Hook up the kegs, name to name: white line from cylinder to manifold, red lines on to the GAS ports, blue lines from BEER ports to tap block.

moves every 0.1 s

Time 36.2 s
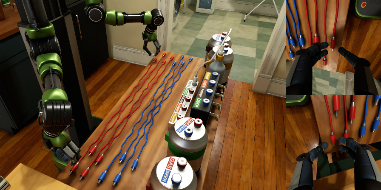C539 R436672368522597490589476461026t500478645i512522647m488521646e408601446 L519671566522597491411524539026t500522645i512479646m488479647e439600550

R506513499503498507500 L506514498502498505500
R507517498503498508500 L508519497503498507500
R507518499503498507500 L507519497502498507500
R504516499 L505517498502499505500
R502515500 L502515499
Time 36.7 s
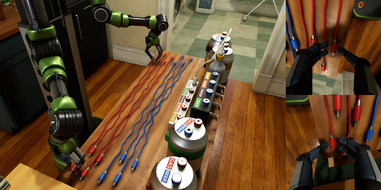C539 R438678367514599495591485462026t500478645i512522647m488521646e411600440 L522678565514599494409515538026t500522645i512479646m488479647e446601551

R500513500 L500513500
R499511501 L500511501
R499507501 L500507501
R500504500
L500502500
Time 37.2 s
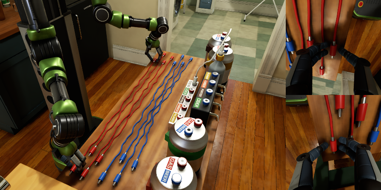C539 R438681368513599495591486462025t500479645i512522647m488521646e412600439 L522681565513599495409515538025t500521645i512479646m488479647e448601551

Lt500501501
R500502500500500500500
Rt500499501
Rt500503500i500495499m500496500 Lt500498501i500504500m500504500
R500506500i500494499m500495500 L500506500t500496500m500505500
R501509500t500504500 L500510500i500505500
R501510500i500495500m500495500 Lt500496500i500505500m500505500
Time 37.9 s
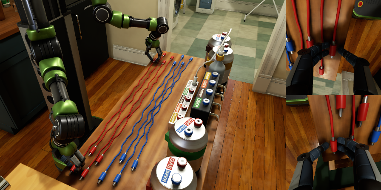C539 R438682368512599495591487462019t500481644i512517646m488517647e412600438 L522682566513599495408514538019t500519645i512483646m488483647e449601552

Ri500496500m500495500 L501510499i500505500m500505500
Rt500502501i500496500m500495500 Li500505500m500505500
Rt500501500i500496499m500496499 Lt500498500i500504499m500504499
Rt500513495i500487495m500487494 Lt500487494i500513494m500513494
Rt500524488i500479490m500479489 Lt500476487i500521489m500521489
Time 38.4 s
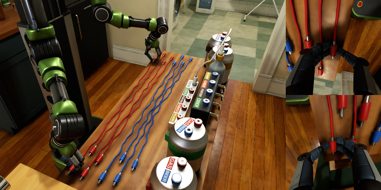C539 R437682368512599495591487462013t500483643i512514646m488513646e412600438 L521682566513599495408514538013t500516643i512486647m488486647e449601552

Rt500527486i500477488m500477488 Lt500474486i500523488m500523488
Rt500525487
Ri500478489 Lt500476488
Rt500524488
R503504501 L502504499499500499500
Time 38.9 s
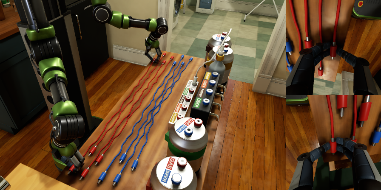C539 R438682368513599495591486462010t500485641i512513646m488513646e412600438 L521683566513599495409514538011t500514641i512486646m488486646e449601551

R503494505500501495500 L502492499497499496500
R506482513500502490500 L504478499493497492500
R518472525502506482500 L514464499487493488500
R532467537505509476500t500520492i500482492m500482492 L525454499481489484500
R545470546509511472500t500518493i500484493m500484493 L536452498477485483500
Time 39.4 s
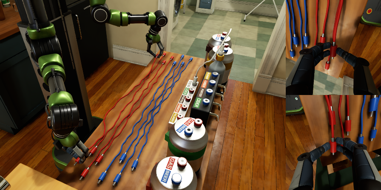C539 R445675375530595496585471455011t500485642i512513646m488513646e408601446 L527672564527595483409531527011t500514642i512486646m488486646e445601550

R554473551512512471500t500521491i500481492m500482492 L544454498474484483500
R560477552514513471500t500524488i500479490m500479490 L550456497473483485500
R563480552514513472500t500525487i500478489m500478489 L553458497472483486500
R564482552515513473500 L555459497472483488500
R564483552516512473500 L554459497472484489500
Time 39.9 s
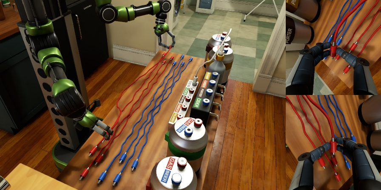C539 R469666395563578502561453436011t500485642i512513646m488513646e403601456 L548655562551577460415551491011t500514642i512486646m488486646e453601553

R564483553516512473500 L554459498472485490500
R564483553517512473500 L554459498473485491500
R564484553517513474500 L554459498472485492500
R565484552517513475500 L554459498472485492500
R565485552518513475500 L554459497472486493500
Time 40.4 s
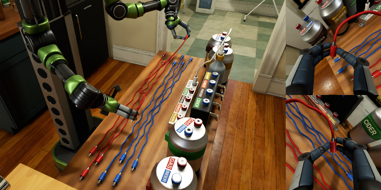C539 R496659416586552504532453418010t500485642i512513646m488513646e398600460 L570639561568552448426550455011t500514642i512486646m488486646e466599559

R565484552518512475500 L555458498472486493500
R565484552518512476500 L555458497471486493500
R565484551518512476500 L555458497471486494500
R565483551518513477500 L555459496471486494500
R565483550517513478500 L555459496471486494500
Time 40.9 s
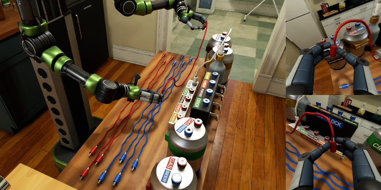C539 R523652436598522497504468405010t500485642i512513646m488513646e397600456 L592622560581526447441532426011t500514642i512486646m488486646e479596565

R563483548517513481500 L554461495472486495500
R562483546516512483500 L553462494473487495500
R559484542514511486500 L550465494475488496500
R556486538512510489500 L547469493478490496500
R549489529509508492500 L541476492483492497500
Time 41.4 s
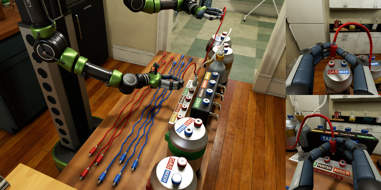C539 R547645452599503483484488402010t500485642i512513646m488513646e411601450 L613608558590504456456507411011t500514642i512486646m488486646e490591567

R541492520507505495500 L534484491488494498500
R527495511504503497500 L522490493
Rt500523488i500479490m500480490
Rt500518492i500484493m500484493
Rt500517492i500485493m500485493 L499498499
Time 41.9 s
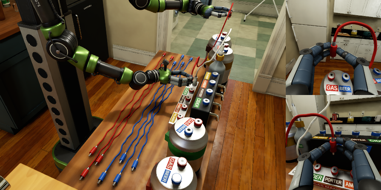C539 R556644456598500479479493402011t500485642i512514646m488513646e422599451 L621605556591500459459500409011t500514642i512486646m488486646e497587567

hold
hold
hold
L499499499499500500500
hold
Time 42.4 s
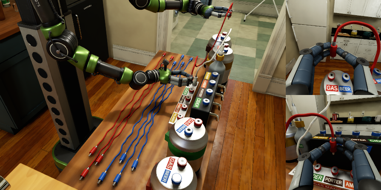C539 R556644456598500480480493402011t500485642i512514646m488513646e422599451 L621605556591500459459500409011t500514642i512486646m488486646e497587568

hold
R498502499e502503500 L498502499e501502500
R499509500e502510500 L498509500e501510500
R499519500e502519500 L498519500e502518500
R499527500e504525500 L499527500e502524501
R499532500e505527500 L499532499e503526501
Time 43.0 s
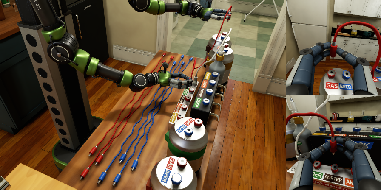C539 R556647456598500479480493402011t500485642i512514646m488513646e423604451 L621609556591500459459499409011t500514642i512486646m488486646e497592568

R499532499e505527500 L499531499e502527500
R499527499e501528500 L498526499e501528500
R499517499e498525500 L498517500e500525500
L498508500
R498502500
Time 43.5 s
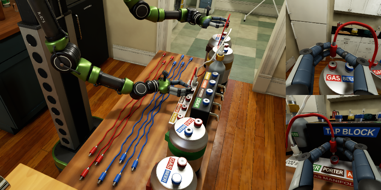C539 R556658456598500480480493402011t500485642i512514646m488513646e422614451 L621620556591499459459499409011t500514642i512486646m488486646e497602568

hold
hold
hold
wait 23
Rt500518492i500485494m500485494
hold
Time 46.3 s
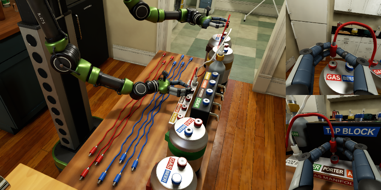C539 R556658456598500480480493402011t500485642i512514646m488513646e422614451 L621620556591499459459499409011t500514642i512486646m488486646e497602568

hold
hold
hold
R500504498 L498503498501500500500
R500508496 L497508496502500500500
R501511496 L497511496
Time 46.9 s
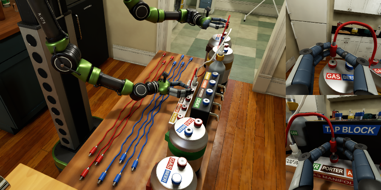C539 R556660456598500479480493402011t500486642i512514646m488513646e423614451 L621621556591500459459500409011t500514642i512486646m488486646e497602567

R500510497 L498511497
R499510499 L498510499
R498510499 L499509499
L498506500
R499504499t500519491i500483493m500484493
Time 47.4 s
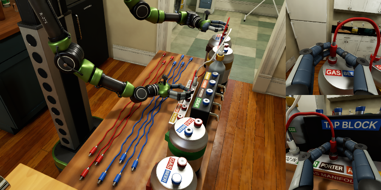C539 R556663455598499480480493402011t500486642i512514646m488513646e426614450 L621625555591500459459501409011t500514642i512486646m488486646e498602568

R499503499t500522488i500481491m500481491
Rt500524486i500478490m500479490
Rt500525485i500477489m500478489
Rt500525486
Rt500524487 L499502499
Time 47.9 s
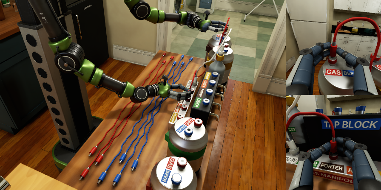C539 R556663455598499480480493402010t500487641i512514646m488513646e427613450 L621625555591500459459501409011t500514642i512486646m488486646e498602568

R498505499 L499504499
R498508499 L499507499
R498511500 L499510499
R498512500 L498511499
R498514499 L499513499
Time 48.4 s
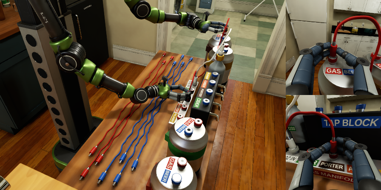C539 R556665455598498480480493402010t500487642i512515646m488514646e429613450 L621626555591499459459501409011t500514642i512486646m488486646e499601568

R499516499 L499515499
L499515499
Rt500523488i500476488m500477488
hold
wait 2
R499505499501500501500 L499505499500500501500
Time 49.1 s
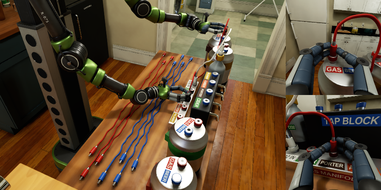C539 R556666455598498480480493402010t500487642i512515646m488514646e432612450 L621628555591498459459502409011t500514642i512486646m488486646e500600568

R499501500500500500500t500518492i500482492m500482492 L498500499500500500500t500481492i500517493m500518493
R499500500t500506498i500494498m500494498 L498499499t500494498i500506498m500506498
Rt500499500i500501500m500501500 Lt500501500i500499500m500499500
Rt500498500i500502500m500502500 Lt500502500i500498500m500498500
R499500499t500497500i500503500m500503500 Lt500503500i500498500m500498500
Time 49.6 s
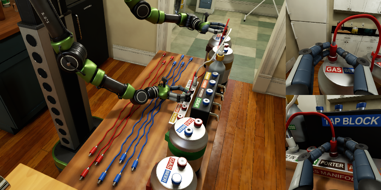C539 R556666455598498480480493402014t500485642i512517647m488516647e430613450 L621627555591498459459502409015t500516642i512484646m488484647e499601568

Rt500497500
hold
L498499500m500499499
Rt500498501i500503500m500504500 Lt500498499
Rt500498502 Lt500497499m500500499
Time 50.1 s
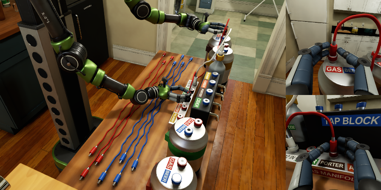C539 R556666455598498480480493402021t500482642i512520647m488519647e430613450 L620628555591498459459502409018t500517642i512483646m488482646e498601568

Rt500497503i500503500
R499499500t500497502m500502500 Lt500498500
R498499500 L498499500
R492498501t500498501 L492498503t500498500
R484497503 L485497506m500501500
R475494505 L477493509
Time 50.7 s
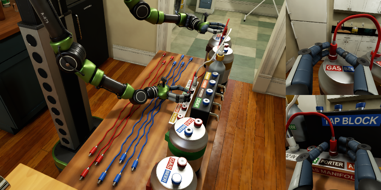C539 R555666456598498480480493402027t500477645i512522647m488522647e427613450 L619628556591499459459502409015t500515642i512483646m488482646e497602568

R470490505 L472489511t500501500i500497499m500498500
R470488505 L472487510t500505502i500496500m500496501
R474488504 L475488509t500507503i500496500
R483491502 L483491505t500506503
R491495501 Lt500504502
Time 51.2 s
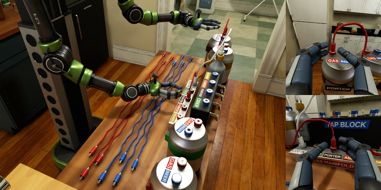C539 R545662458598498480480493402028t500477646i512522647m488522647e414616451 L610624560591499459459502409024t500520644i512479646m488479647e487607567

Lt500503501i500499500m500499500
hold
hold
hold
hold
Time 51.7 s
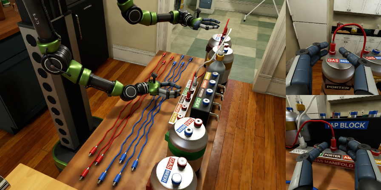C539 R544662458598498480480493402028t500477646i512522647m488522647e413616451 L609623560591498459459502409028t500523645i512479646m488478647e487607567

hold
R498500499
L498498499
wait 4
R499497499 L499497499
R499491499e501491500 L499490499e501491500
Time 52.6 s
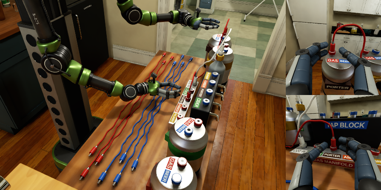C539 R544662458598498480480493402028t500477646i512522647m488522647e412616451 L609623560591498459459502409028t500523645i512478646m488478647e486608567

R499483499e501483500 L499482500e501482500
R498477500e502476500 L498477500e501476500
R498478500e502478500 L498479500e501477500
Re502485500 L498485499e501485500
hold
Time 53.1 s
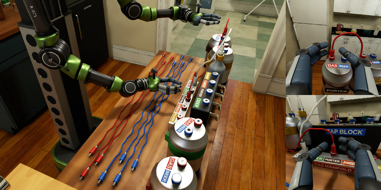C539 R544655458598498480480493402028t500477646i512522647m488522647e412609451 L609616560591498459459502409028t500523645i512478646m488478647e486601567

hold
hold
hold
hold
R492496501499498501500t500501500i500499500m500499500 L491498503504500500500m500501500
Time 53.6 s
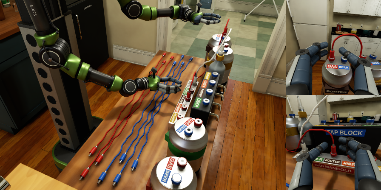C539 R544654458598498480480493402028t500477646i512522647m488522647e413608451 L609616560591498459459502409028t500523645i512478646m488478647e486600566

R486494503497496503500 L484496507509501500500t500497499i500502499m500503499
R477491505495494506500 L474495511514502500500t500501500i500499500m500501500
R470488507493493508500 L467493514518502500500t500496499i500503500m500504499
R465487506491491509500 L462493516521502500500t500492498i500506499m500506498
R462488504490490510500 L458494518523503500500t500489497i500509498m500508498
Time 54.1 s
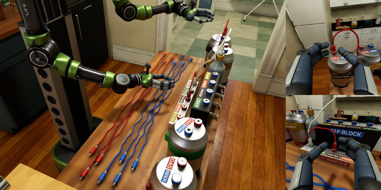C539 R534651460599505489490484402026t500478646i512521647m488521647e401608451 L598614565590507458457521412018t500518644i512482646m488483645e479603566

R460490498488490512500 L455496520525503501500t500502501i500498501m500497501
R456494491487489514500 L451500522527504501500
R451498481484488517500 L446505524531505501500
R446503470482488520500 L442511525534506501500t500504501
R443508460480488523500 L441519524535507502500i500499500
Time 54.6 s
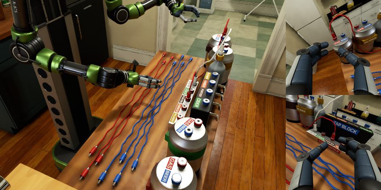C539 R516650455597525502511465407026t500478646i512521647m488521647e385606455 L578616574588525459452552429025t500521645i512479647m488479647e468606563

R442512452479488525500 L443526523535507503500
R442514446479489526500 L447533519535509504500
R442515442479489526500 L452538516534510506500
R443514440480489525500 L457542513532512508500
R443514440481489525500 L461545511531513510500
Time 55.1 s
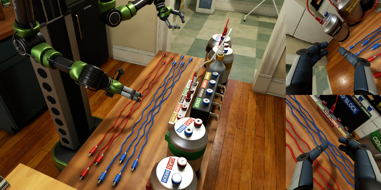C539 R494656434583556505539449423026t500478646i512521647m488521647e383604465 L559631582581547465442573465026t500522645i512479647m488479647e457608557

R443514440481490525500 L464547509530514513500
R443514441482490524500 L467548508529515515500
R443515442482491524500 L469548507528516517500
R443514443482491524500 L471548505526516519500
R443514444483491524500 L473548504525516521500
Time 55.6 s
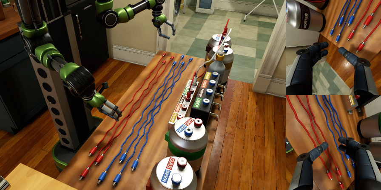C539 R471662411560580497564449443026t500478646i512521647m488521647e391606467 L546650585561574473424565507026t500522645i512479647m488479647e453608553

R444514445484490524500 L475547503525516523500
R446515447486490523500 L478545502523516525500
R451515451488491522500 L480541500520515526500
R460516461490493519500 L484535499515511523500
R471517472493494514500 L488529499511508518500
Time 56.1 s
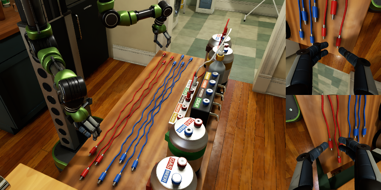C539 R451668392536592488583462459026t500478646i512521647m488521647e397607464 L538668585529595487413532537026t500522645i512479647m488479647e456608554

R483513484496496509500 L493519500
L496510500503502506500
R496503497
hold
L499500500
hold
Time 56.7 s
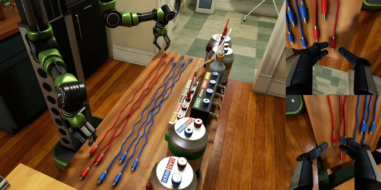C539 R448671389531594487586466462026t500478646i512521647m488521647e399607462 L536671585522597490412524540026t500522645i512479647m488479647e459608555

hold
hold
hold
R500500500 L500500501
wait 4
R505506498501502503500 L501506498502499502500
